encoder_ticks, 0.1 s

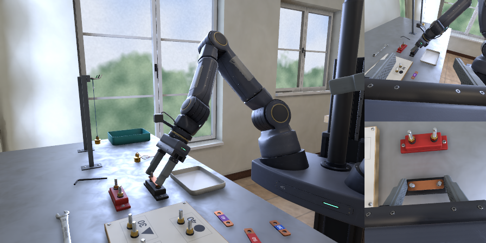R joints 25 27 24 116 79 -29 88, 532 -276 48, 59 -12 -80, -19 -98 0, 69. L joints 11 13 -3 97 56 87 69, 436 146 308, 8 -97 -24, -100 -9 3, 110. Torso joints 488. Camera 857 264 316, -61 -77 -18, -78 62 -2
2332,2360,2324,3370,2950,1718,3044,69,2175,2191,2009,3150,2687,3036,2829,110,488

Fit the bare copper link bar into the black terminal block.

2331,2362,2324,3371,2944,1716,3050,65,2175,2191,2009,3150,2687,3036,2830,110,488
